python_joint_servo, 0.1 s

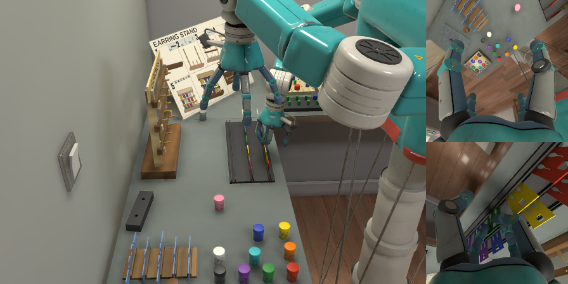R joints 27 62 -66 121 42 -72 76, 311 -301 59, 12 -2 -99, 98 -15 12, 56, tips 0 -58 123, 0 0 119, 0 12 124, -30 0 123. L joints 91 42 -62 92 -81 102 -19, 456 120 428, 0 0 -100, 1 -100 0, 126, tips 0 73 123, 73 0 123, 0 -73 123, -73 0 123. Torso joints 589. Base. Camera 559 861 812, -5 -84 -54, -100 8 -3
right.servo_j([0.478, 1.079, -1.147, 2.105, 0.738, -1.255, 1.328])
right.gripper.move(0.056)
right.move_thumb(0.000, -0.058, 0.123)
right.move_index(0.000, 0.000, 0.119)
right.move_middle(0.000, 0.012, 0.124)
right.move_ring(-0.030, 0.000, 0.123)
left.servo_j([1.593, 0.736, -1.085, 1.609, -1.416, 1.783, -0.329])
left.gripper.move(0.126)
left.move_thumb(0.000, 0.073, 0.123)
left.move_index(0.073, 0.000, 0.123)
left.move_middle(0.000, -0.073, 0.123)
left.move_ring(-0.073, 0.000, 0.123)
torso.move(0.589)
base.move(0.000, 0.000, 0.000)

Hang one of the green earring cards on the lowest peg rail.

right.servo_j([0.491, 1.102, -1.130, 2.148, 0.765, -1.283, 1.337])
right.gripper.move(0.041)
right.move_thumb(0.000, -0.057, 0.123)
right.move_middle(0.000, 0.007, 0.121)
